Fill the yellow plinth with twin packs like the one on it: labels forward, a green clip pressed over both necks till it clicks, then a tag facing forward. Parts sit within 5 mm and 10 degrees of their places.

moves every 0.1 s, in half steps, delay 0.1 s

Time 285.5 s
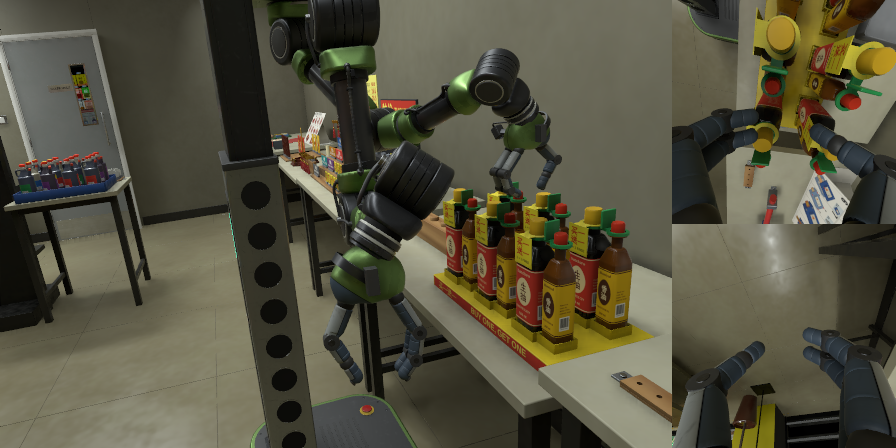C516 R503580378503598479599499510041t500470645i512529647m488529646e507558470 L587554477503600502593496537051t500535632i512467632m488466633e519526536

L509484676498468491500
L508484678498468491500
L508486680498468491500
L510486681498466493500
L510486681498466493500
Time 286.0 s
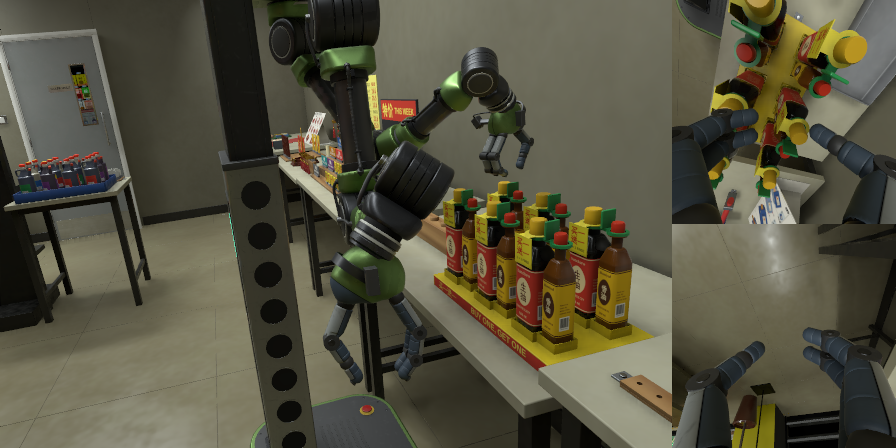C516 R503580377503598479599499510041t500470645i512529647m488529646e507558470 L591551511508600500582493556051t500535632i512467632m488466633e517540553

L510486679498466493500
L508486678498468491500
L508486678496468491500
L508486678496468493500
L508486678496466493500
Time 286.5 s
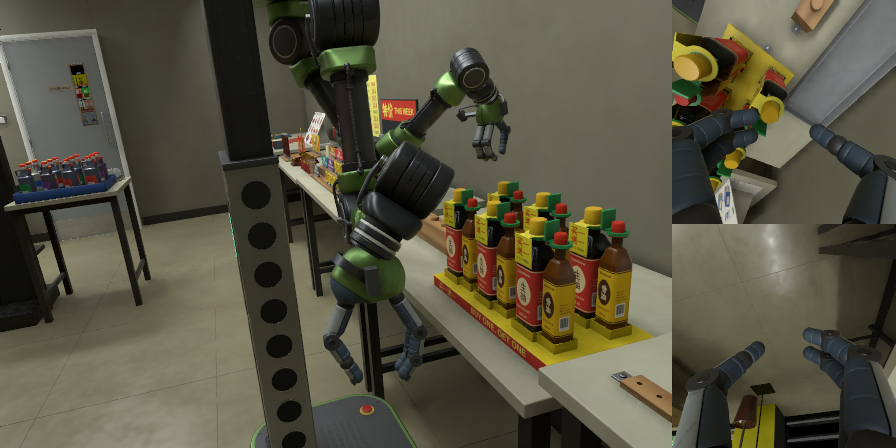C516 R503580378503598479599499510041t500470645i512529647m488529646e507558470 L595549547513599500567491574051t500535632i512467632m488466633e516547569

L508486678496466493500
L509486676494468492500
L507486667494470492500
L506488655496472493500
L503490621497478495500
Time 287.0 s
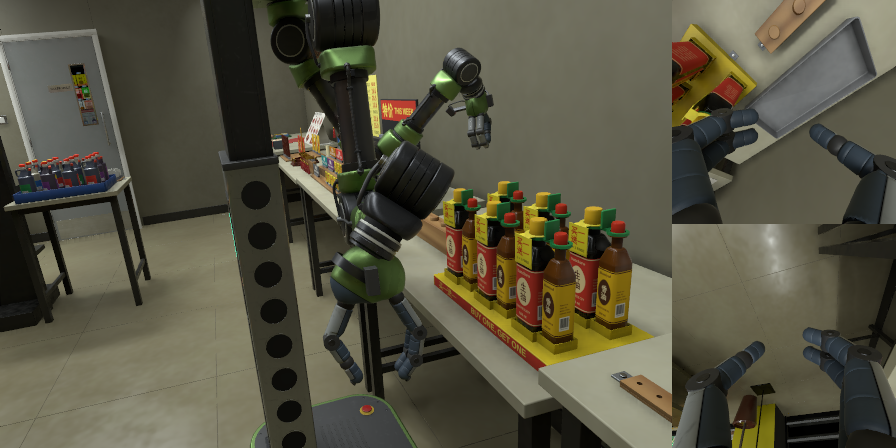C516 R503580378503598479599499510041t500470645i512529647m488529646e507558470 L599546582518598498549493587051t500535632i512467632m488466633e517549583

L502492585499484496500
L500494548
hold
hold
L497498503
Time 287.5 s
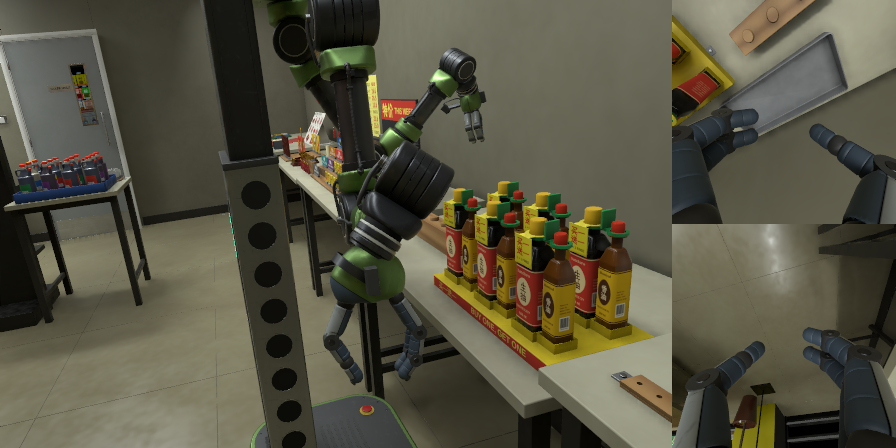C516 R503580378503598479599499510041t500470645i512529647m488529646e507558470 L600545598521598499539493592051t500535632i512467632m488466633e518549589

hold
hold
hold
hold
hold
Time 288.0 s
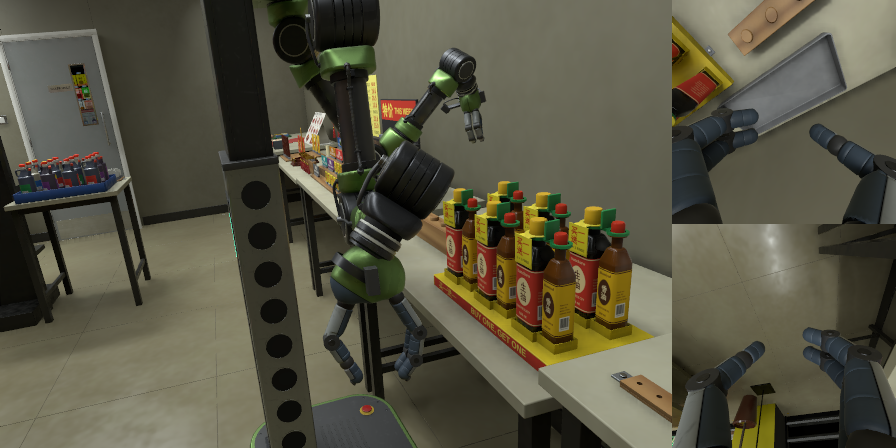C516 R503580378503598479599499510041t500470645i512529647m488529646e507558470 L600545599521598499539492592051t500535632i512467632m488466633e518549589

hold
hold
